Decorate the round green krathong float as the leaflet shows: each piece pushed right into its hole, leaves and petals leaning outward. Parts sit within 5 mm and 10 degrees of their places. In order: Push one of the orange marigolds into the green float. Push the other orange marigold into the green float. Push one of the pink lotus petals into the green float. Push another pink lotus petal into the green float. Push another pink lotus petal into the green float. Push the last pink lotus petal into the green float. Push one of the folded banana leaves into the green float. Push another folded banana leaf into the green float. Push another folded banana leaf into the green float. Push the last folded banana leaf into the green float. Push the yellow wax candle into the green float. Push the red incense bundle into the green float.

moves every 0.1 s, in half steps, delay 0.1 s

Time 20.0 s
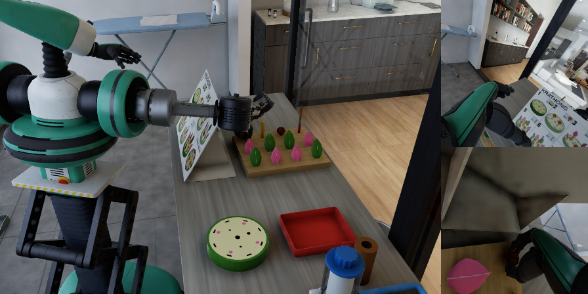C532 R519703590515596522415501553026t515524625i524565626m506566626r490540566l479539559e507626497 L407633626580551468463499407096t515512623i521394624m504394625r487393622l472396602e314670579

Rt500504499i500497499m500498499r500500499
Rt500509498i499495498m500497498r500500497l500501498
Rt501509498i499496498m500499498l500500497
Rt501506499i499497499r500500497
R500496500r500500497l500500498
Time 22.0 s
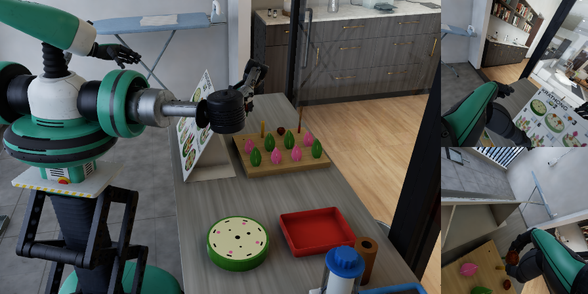C532 R521662574525596515447501585024t515525624i524564626m507565625r490543558l479541552e499610467 L407632626580551468463499407096t515512623i521394624m504394625r487393622l472396602e314670579

R500494490500504500500
R500500500
hold
hold
B497500494
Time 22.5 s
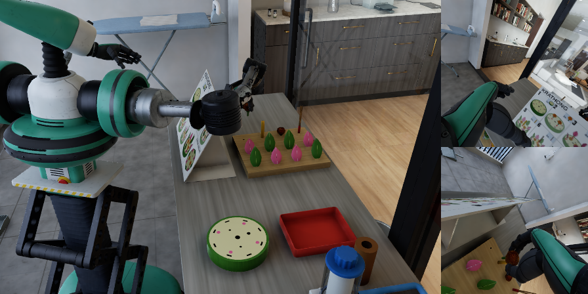C532 R521660571526596514450501586024t515525624i524564626m507565625r490543558l479541552e498609466 L407633626580551468463499407096t515512623i521394624m504394625r487393622l472396602e314670579

B491501481
B484501468
B478502456
B474503445
B470504436
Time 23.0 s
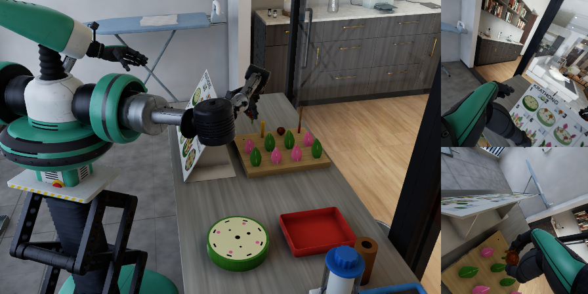C532 R525661547527596511459501591024t515525624i524564626m507565625r490543558l479541552e488609441 L418633614575551459453499412096t515512623i521394624m504394625r487393622l472396602e322670578

B467504431
B465505427
R498498499 B464505425
B465505427
B467504431
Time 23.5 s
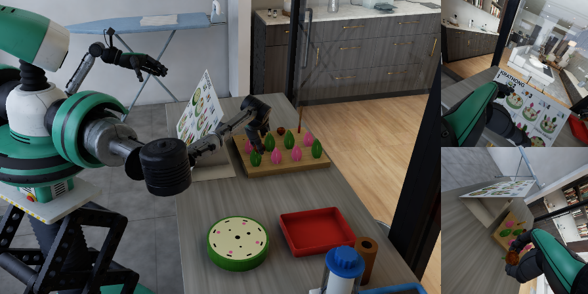C532 R523660489529596504485501599024t515525624i524564626m507565625r490543558l479541552e459609396 L438633582562551440431499428096t515512623i521394624m504394625r487393622l472396602e336670573

B471503438
B475503447
B480503458
B486501471
B492500484
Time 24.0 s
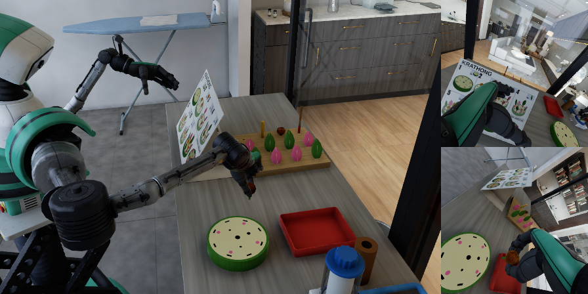C532 R512660447529596498506500600024t515525624i524564626m507565625r490543558l479541552e434609372 L446632556549551429418499443096t515512623i521394624m504394625r487393622l472396602e344670568

hold
Rt502508499
hold
hold
hold
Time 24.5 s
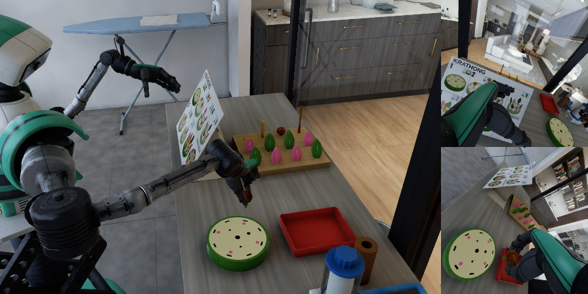C532 R511661444529596497507501600024t516525625i524564626m507565625r490543558l479541552e432609371 L447633554547551428417499444096t515512623i521394624m504394625r487393622l472396602e344670568

hold
hold
hold
R498516498
R496534494500502500500
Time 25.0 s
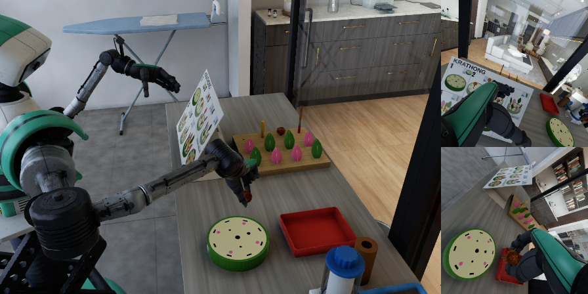C532 R511661444529596497507501600024t516525625i524564626m507565625r490543558l479541552e432609371 L447633554547551428417499444096t515512623i521394624m504394625r487393622l472396602e344670568

R495552490500508500500
R493566488500512500500
R493574490500514500500
R492574492500514500500
R496564494
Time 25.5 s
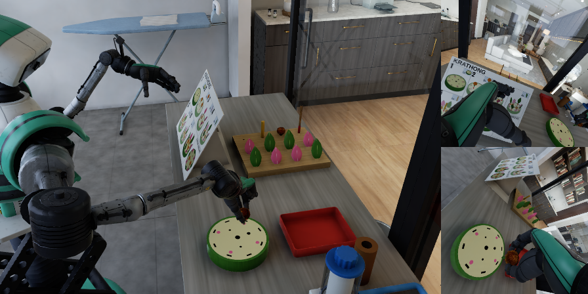C532 R509678441528596494516501599024t516525625i524564626m507565625r490543558l479541552e431608370 L447633554547551428417499444096t515512623i521394624m504394625r487393622l472396602e344670568

R498548498500504500500
R498526500
hold
hold
hold
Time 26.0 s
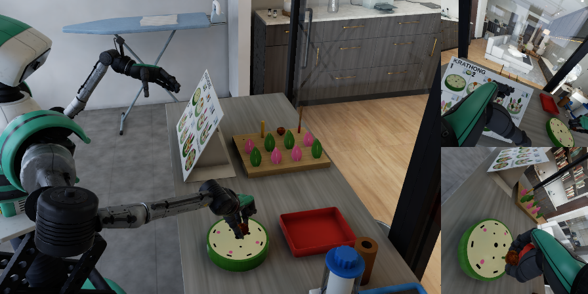C532 R508686441528596493520501598024t516525625i524564626m507565625r490543558l479541552e432609371 L447633554547551428417499444096t515512623i521394624m504394625r487393622l472396602e344670568

Rt500508498m499498500
R500500500
R500504502496500502500
R498510504492500504500
R496516506490500505500
R496522504488500505500
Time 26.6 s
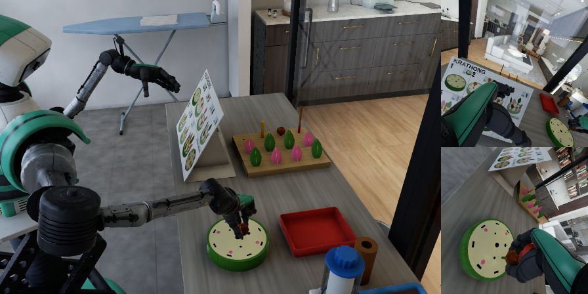C532 R508688441526596489519505598024t515526624i524564626m506566625r490543558l479541552e435609372 L447633554547551429417499444096t515512623i521394624m504394625r487393622l472396602e344670568

R496524504492500504500
R498522502
R498512500
hold
R500500500
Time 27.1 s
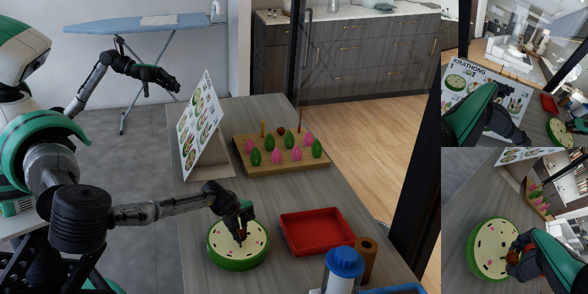C532 R507693442524596485519510598024t515526624i524564626m506566625r490543558l479541552e437610373 L447633554547551428417499444096t515512623i521394624m504394625r487393622l472396602e344670568

R500500500
hold
R498500500502500496500
R498502500504500494500
R498506498502500496500
R500508498
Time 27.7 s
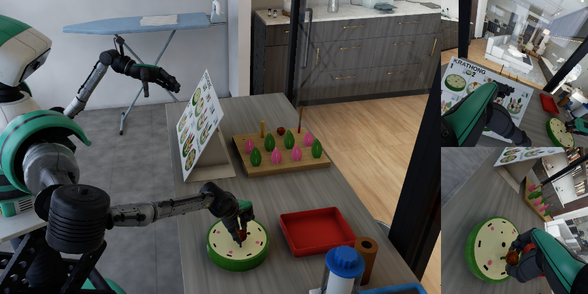C532 R507693442527595487519508598024t515526624i524564626m506566625r490543558l479541552e436609373 L447633554547551428417499444096t515512623i521394624m504394625r487393622l472396602e344670568

R500506500
hold
hold
hold
hold
R500506500500500498500
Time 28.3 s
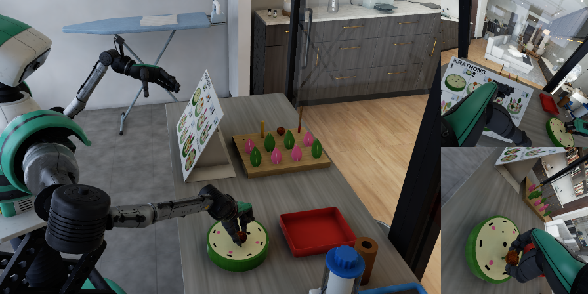C532 R507694441527595487519508598024t515526624i524564626m506566625r490543558l479541552e437609373 L447633554547551428417499444096t515512623i521394624m504394625r487393622l472396602e344670568

R500512500
R500516500
R500514500
R500512500
R500510500
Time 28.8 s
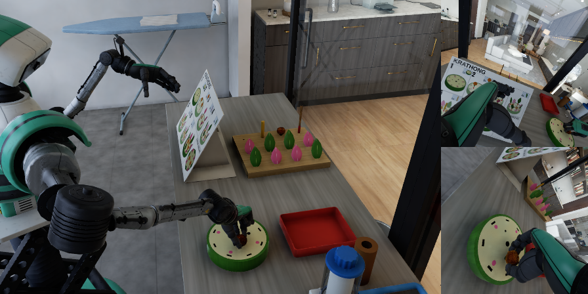C532 R507698441528595487519508598024t515526624i524564626m506566626r490543558l479541552e438610374 L447633554547551428417499444096t515512623i521394624m504394625r487393622l472396602e344670568

R498506500
hold
R500502500
hold
Rt502506499i499496499
